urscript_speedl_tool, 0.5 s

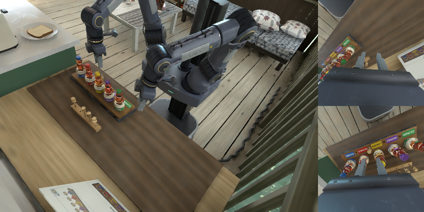R -218 604 765, 0 100 1, 54 1 -84, 31. L 2 577 499, -20 98 -2, 7 0 -100, 34. Base. Camera 1577, 10 75 65, 99 -13 0

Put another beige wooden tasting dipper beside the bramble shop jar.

speedl(in_tool([-0.155, 0.170, 0.000, 0.00, -0.02, 0.53]), a=5) # right
rq_move(177) # right
speedl(in_tool([0.000, 0.001, 0.000, 0.00, 0.00, 0.00]), a=5) # left
rq_move(177) # left
set_base([0.000, 0.000, 0.000])
